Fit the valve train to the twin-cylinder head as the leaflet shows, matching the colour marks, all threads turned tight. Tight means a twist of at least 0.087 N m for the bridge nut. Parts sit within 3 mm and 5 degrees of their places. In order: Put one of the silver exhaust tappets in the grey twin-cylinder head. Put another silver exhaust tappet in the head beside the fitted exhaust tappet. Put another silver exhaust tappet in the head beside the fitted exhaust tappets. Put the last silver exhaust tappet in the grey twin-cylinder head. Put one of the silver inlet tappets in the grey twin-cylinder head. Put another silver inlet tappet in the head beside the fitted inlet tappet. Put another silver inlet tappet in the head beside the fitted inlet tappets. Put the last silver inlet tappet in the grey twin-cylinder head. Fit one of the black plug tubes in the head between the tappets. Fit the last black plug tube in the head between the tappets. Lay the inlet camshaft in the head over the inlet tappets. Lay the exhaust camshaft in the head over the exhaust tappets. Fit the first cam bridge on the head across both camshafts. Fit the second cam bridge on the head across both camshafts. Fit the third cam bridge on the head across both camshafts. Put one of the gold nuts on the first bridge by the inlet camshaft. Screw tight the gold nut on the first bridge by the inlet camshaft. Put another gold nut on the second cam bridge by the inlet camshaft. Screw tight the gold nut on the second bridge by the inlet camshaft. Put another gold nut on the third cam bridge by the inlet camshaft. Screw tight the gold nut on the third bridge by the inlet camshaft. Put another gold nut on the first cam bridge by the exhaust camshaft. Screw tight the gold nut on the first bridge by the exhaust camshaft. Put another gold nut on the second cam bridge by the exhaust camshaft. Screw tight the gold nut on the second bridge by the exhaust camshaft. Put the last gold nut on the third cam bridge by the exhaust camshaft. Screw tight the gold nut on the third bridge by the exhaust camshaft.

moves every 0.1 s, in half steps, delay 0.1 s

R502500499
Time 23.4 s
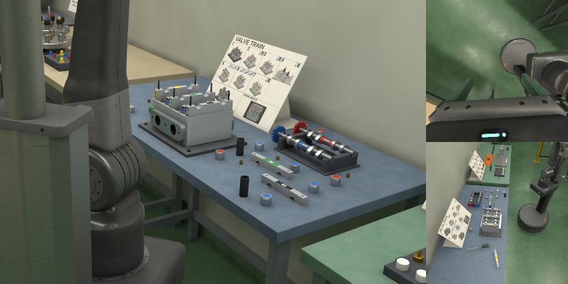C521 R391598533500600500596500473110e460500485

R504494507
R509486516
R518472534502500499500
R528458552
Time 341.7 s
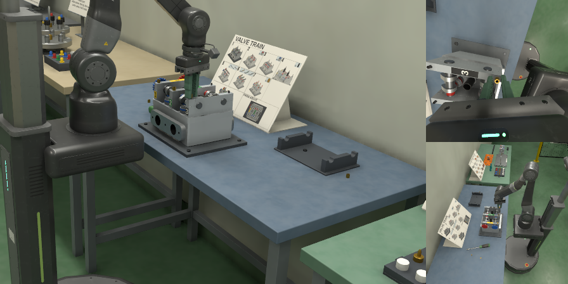C521 R491631679499600500446500416017e433502671

R500500500500388500500
R500498500500390500500
R498498499500390500500
R499500502500390500500
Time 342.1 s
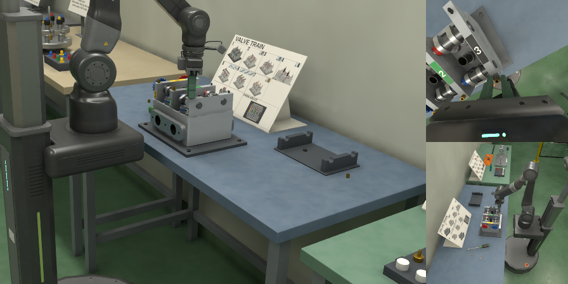C521 R492631679500600500526500403017e433502671

R499500502500388500500
R500500500500388500500
R498500499500390500500
R498500499500390500500
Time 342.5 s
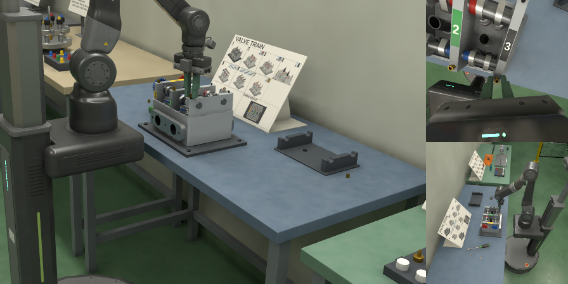C521 R492631680500600500589500454017e433502671

R500498500500388500500
R500498500500388500500
R500500500500390500500
R500500500500390500500
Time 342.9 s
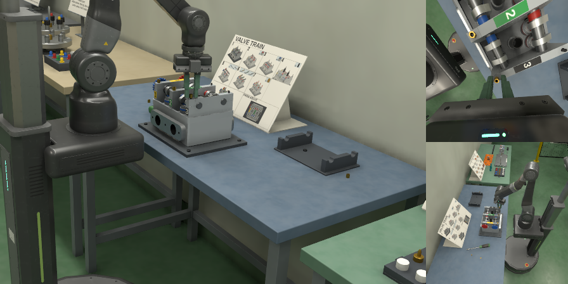C521 R492631679500600500594500535017e433502671

R500500500500390500500
R499500502500388500500
R497500501500388500500
R498500499501392498490
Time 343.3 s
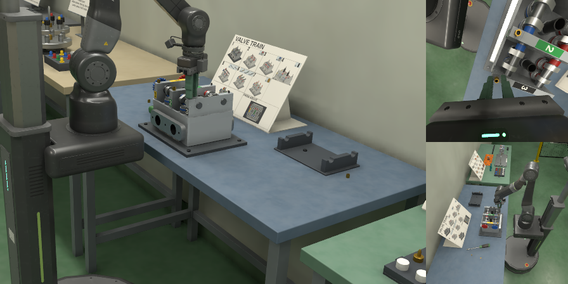C521 R492631680500600500528500596017e433502671

R500498500501408498500
R500498500500428500500
R500500500500460500500
hold
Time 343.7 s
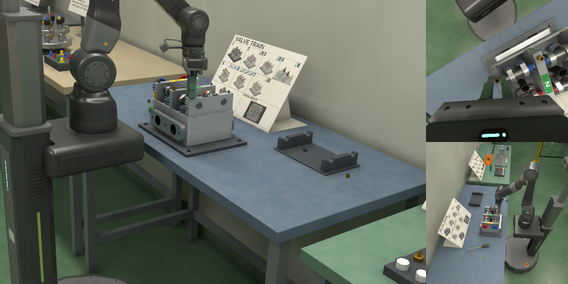C521 R492631680501600500477500597010e432502670

R498500499500498500500
hold
R498500499500500500497
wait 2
R498500499500550500500
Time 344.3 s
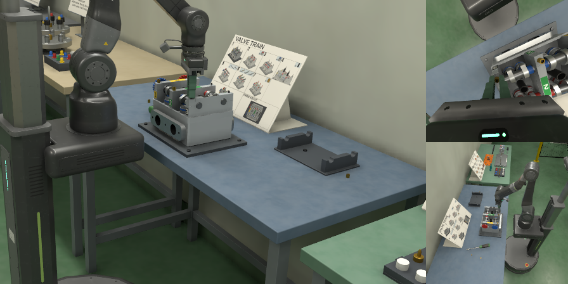C521 R492631680501600500474500597009e432502670

R498500499500598500500
R500500500500614500500
R500500500500616500500
R500500500500616500500
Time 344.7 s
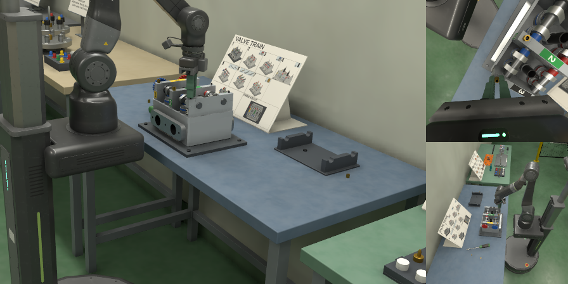C521 R492631679501600500540500592009e432502670

R499500502500616500500
R499500502500616500500
R499500502500616500500
R499500502500616500500
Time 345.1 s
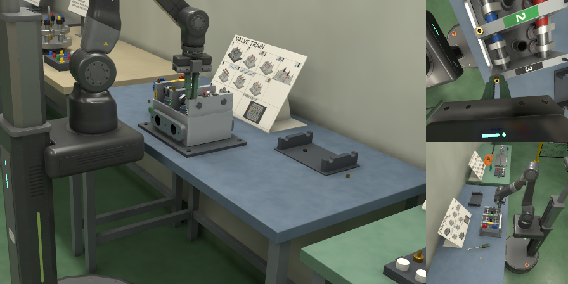C521 R491631679500600499596500528009e432502670

R499500502500616500500
R500500500500616500500
R502500501500616500500
R502500501500616500500
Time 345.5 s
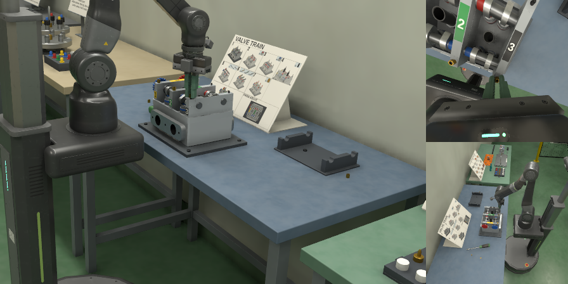C521 R491631679500600499583500445009e433502671

R502500501500616500500
R502500501500616500500
R502500501501616498500
R502500501499616497500
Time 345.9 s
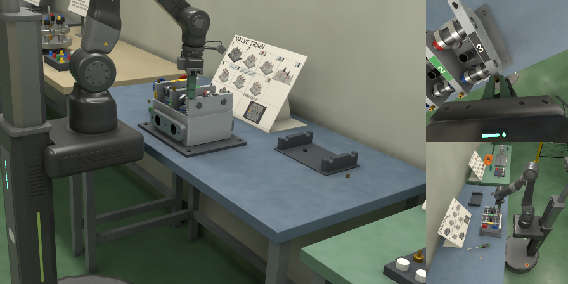C521 R491631680499600500501500400009e433502671

R502500501500618500500
R502500501500618500500
R503500499500616500500
R501500498500616500500
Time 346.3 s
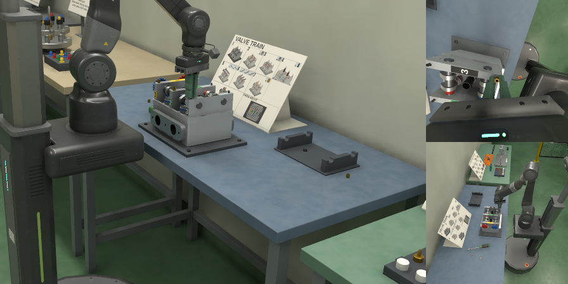C521 R491631680499600500424499435009e433502671

R501500498498616499500
R501500498498616499500
R501500498500608500508
R501500498500570500500
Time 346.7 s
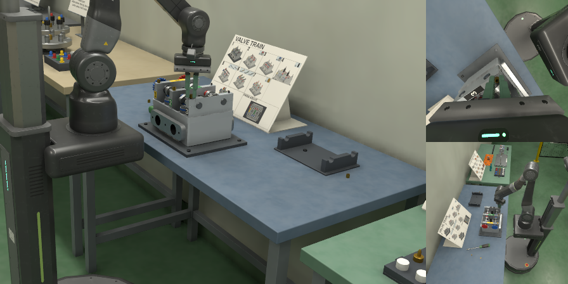C521 R491631680500600501400500505009e433502671

R500500500500528500500
hold
hold
R498500499498500499500
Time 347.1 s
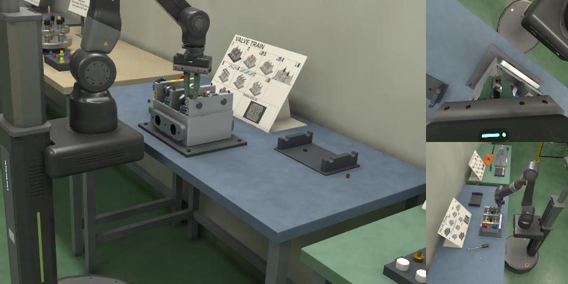C521 R492631680500600501404499526017e433502671

hold
hold
hold
R500500500500454500500
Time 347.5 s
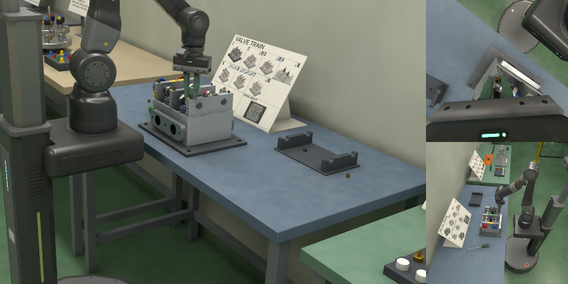C521 R491631680500600500404500526017e433502671

R500500500500408500500
R500500500500390500500
R498500499500390500500
R498498499500388500500
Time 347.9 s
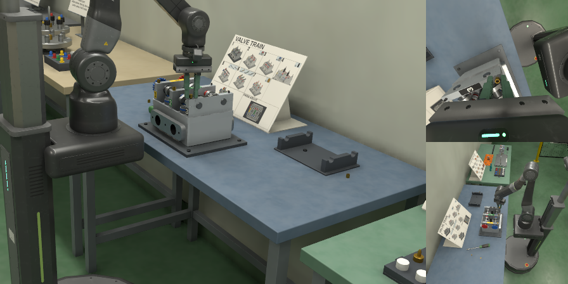C521 R492631680500600500407500463017e433502671

R500498500500388500500
R500500500500390500500
R499500502499390502500
R497500501499388502500
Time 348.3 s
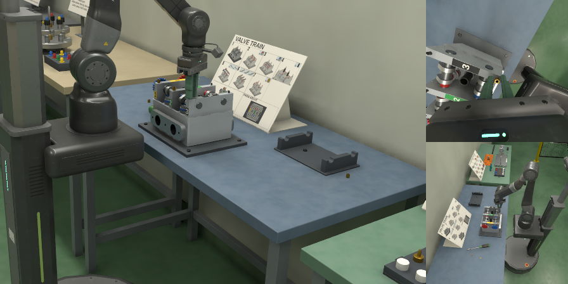C521 R492631679500600500464500407017e433502671

R500500500500388500500
R500500500500390500500
R500500500500390500500
R498500499500388500500
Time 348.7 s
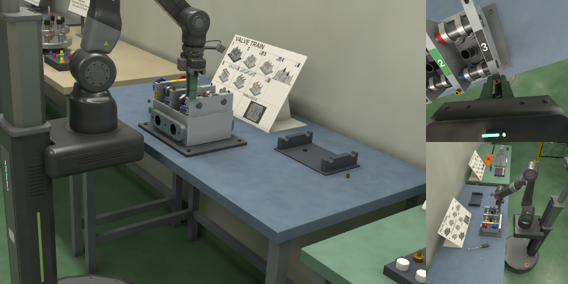C521 R492631680500600499545500411017e433502671

R498498499500388500500
R500498500500390500500
R500500500500390500500
R500500500500390500500
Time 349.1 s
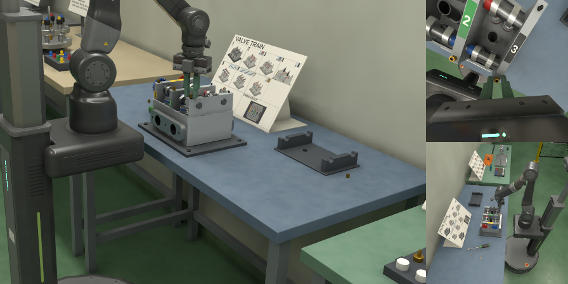C521 R492631679500600499596500473017e433502671

R500500500500388500500
R500500500500388500500
R497500501500390500500
R497498501500390500500
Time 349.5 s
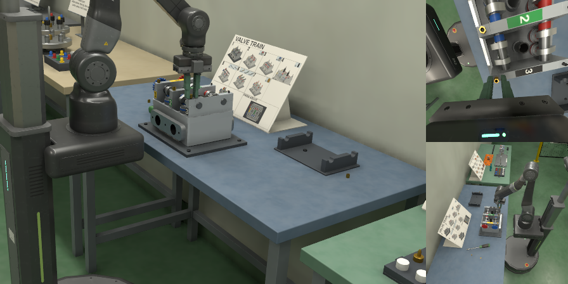C521 R492631679500600500585500553017e433502671

R500498500500388500500
R500500500500388500500
R500500500500392500490
R499500502500408500500
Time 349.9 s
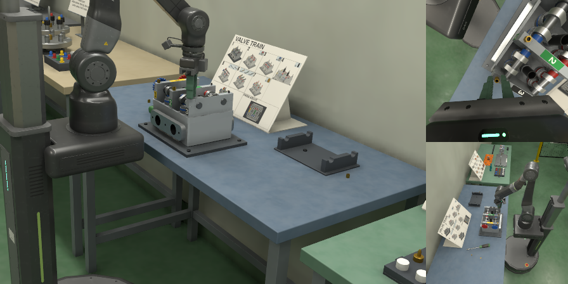C521 R492631680500600500518500598017e433502671

R500500500500430500500
R498500499500460500500
hold
R498500499500498500500
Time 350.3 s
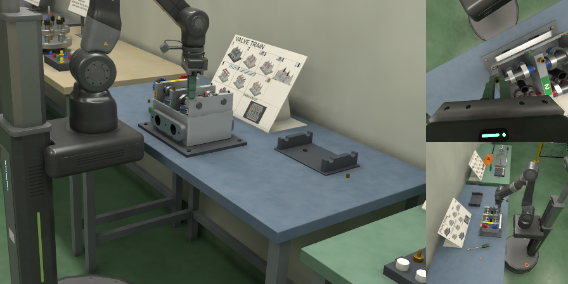C521 R492631680501600500475500597010e433502671

R498500499500500500497
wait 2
R498500499500548500500
R498500499500596500500
R498500499500616500500
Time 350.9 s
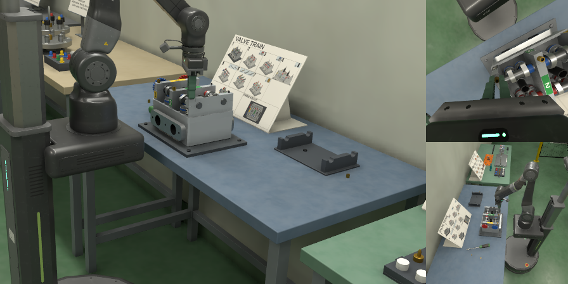C521 R492631680501600500488500599009e433502671

R500500500500616500500
R499500502500616500500
R499500502500616500500
R499500502500616500500
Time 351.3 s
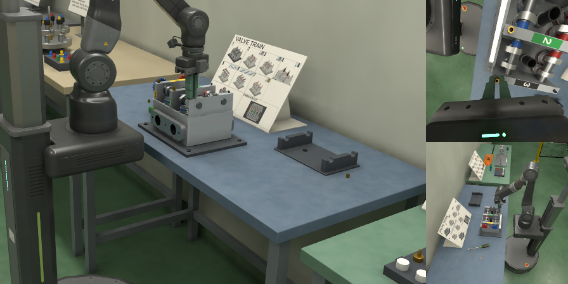C521 R492631679501600500575500566009e433502671

R499500502500616500500
R499500502500616500500
R499500502500616500500
R501500503500616500500
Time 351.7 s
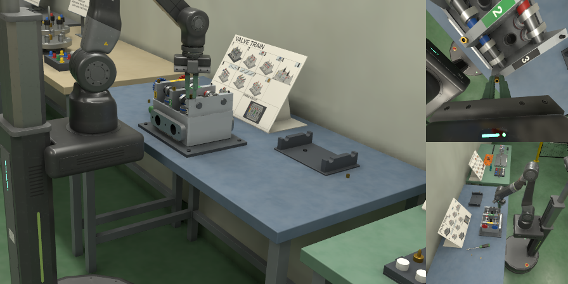C521 R491631679500600499599500485009e433502671

R502500501500616500500
R502500501500616500500
R502500501500616500500
R502500501501616498500
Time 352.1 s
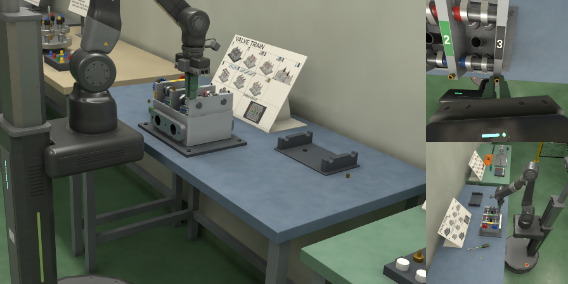C521 R491631679499600499562500421009e433502671

R502500501501618498500
R502500501500618500500
R502500501500616500500
R502500501500616500500
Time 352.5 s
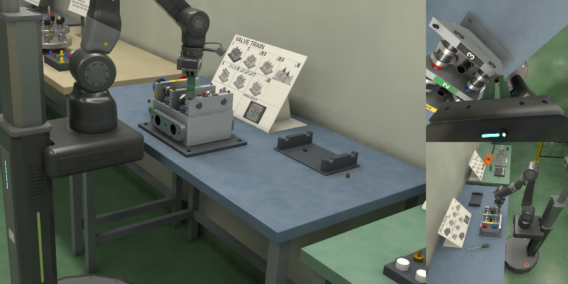C521 R491631680499600500469500405009e433502671

R503500499498616499500
R501500498498616499500
R501500498500616500500
R501500498500616500500
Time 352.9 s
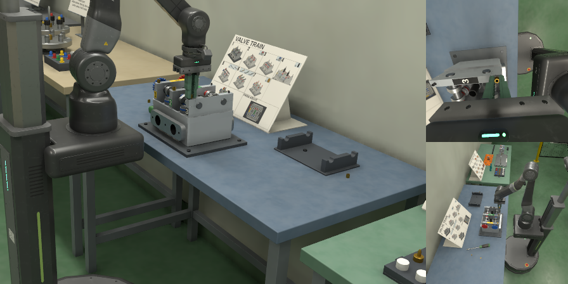C521 R491632680499600500407499463009e433502671

R501500498500608500508
R501500498498570499500
R501500498498528499500
R498500499500506500500
